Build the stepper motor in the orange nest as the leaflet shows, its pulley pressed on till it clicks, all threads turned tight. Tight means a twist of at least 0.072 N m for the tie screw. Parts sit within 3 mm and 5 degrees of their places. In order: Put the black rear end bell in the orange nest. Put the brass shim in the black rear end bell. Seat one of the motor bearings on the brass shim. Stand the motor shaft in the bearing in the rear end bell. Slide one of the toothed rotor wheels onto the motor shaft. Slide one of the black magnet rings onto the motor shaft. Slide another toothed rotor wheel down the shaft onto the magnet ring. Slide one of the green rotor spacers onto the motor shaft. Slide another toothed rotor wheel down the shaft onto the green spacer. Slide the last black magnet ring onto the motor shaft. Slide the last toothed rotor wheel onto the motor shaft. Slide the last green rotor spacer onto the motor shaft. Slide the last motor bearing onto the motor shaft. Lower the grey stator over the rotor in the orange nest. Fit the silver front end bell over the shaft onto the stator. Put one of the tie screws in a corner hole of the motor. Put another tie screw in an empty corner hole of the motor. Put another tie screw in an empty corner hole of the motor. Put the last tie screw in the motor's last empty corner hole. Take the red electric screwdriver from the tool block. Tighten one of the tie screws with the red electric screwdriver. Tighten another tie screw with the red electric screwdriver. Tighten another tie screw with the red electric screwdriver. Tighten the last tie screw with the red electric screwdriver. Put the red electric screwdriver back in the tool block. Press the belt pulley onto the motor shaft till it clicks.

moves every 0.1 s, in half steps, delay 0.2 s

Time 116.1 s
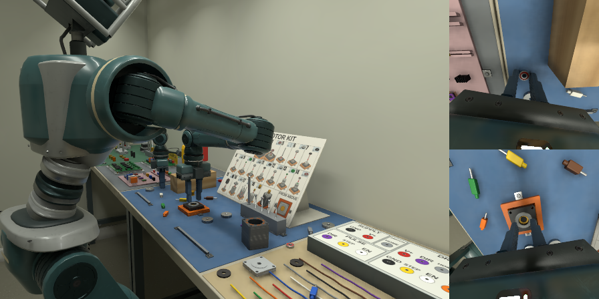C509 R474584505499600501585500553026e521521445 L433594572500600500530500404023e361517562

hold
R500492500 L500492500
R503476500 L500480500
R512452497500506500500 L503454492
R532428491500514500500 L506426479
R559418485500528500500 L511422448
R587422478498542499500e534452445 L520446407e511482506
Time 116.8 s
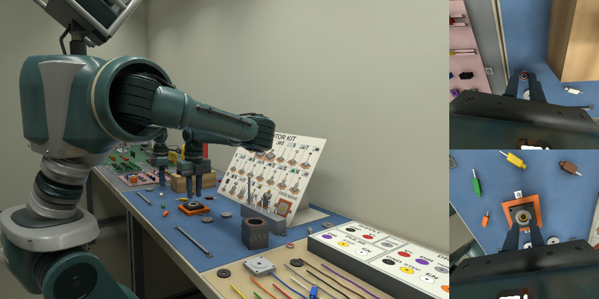C509 R475579504499600501585500552022e522519444 L433590572501600500530500405021e361515562

R603432473498552499500 L529476379e532498504
R610434470498554499500 L538488371e555504504
R610434470497554500500 L548492373
R607434471499552502500 L559492379
R599450475500548500500 L568492383
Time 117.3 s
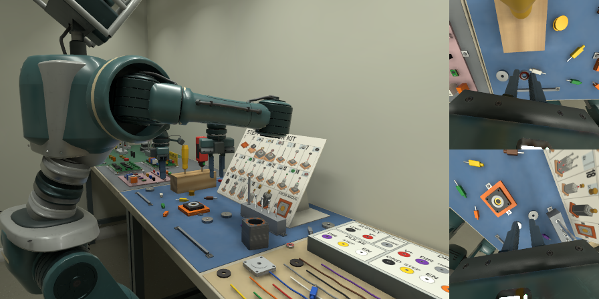C509 R497560498500600501598500518022e530508430 L439577548500600501530500404021e366512563

R584476478498542499500 L577490388
R556504485498528499500 L584492395
R526522492498512499500 L592492401e624506458
R507524498 L589500415
L577516431
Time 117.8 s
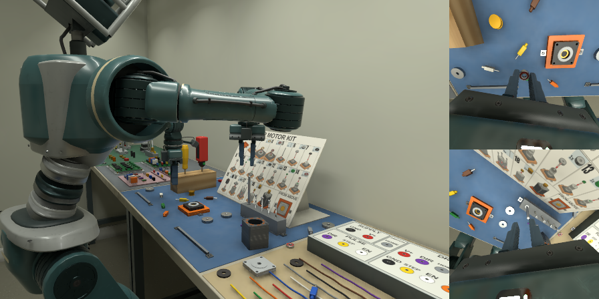C509 R520550492499600500598501479022e532504418 L457575519500600501530501404021e393517559

L555532454
L527536478498500499500
L506528495
hold
hold
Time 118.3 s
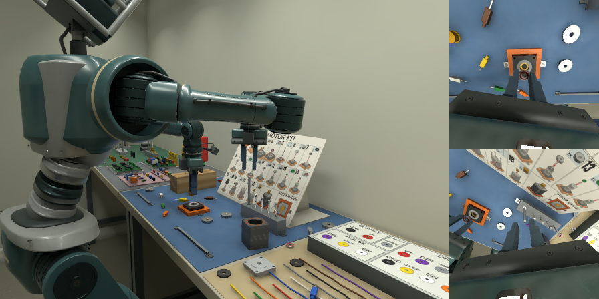C509 R521553492500600500598500478022e532505418 L473580503500600500530500404021e413521549

hold
hold
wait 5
L500514500
L500526500
L498532499
